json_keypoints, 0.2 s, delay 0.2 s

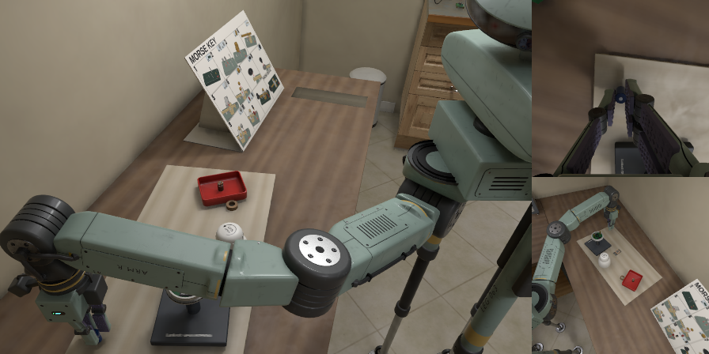R 843 230 44, 0 0 -100, -1 -100 0, 12. Base. Camera 553 578 664, 0 -77 -63, -100 0 0
{"arm": {"points": [843.2, 229.8, 164.1, 843.5, 245.6, 44.1, 843.2, 213.7, 44.1]}, "base": [0.0, 0.0, 0.000]}

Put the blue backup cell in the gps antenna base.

{"arm": {"points": [825.1, 222.9, 226.8, 825.4, 232.7, 106.7, 825.1, 212.6, 106.8]}}
